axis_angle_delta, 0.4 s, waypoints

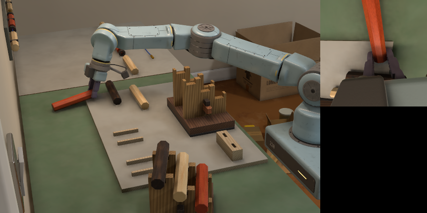R 696 -359 33, 32 8 -94, 20 -98 -1, 26. Camera 906 1202 751, -24 -86 -45, -96 29 -4

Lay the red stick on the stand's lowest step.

position: -4.6 2.3 14.3; rotation: -0.01 0.08 1.00 13.4; gripper: 0.0
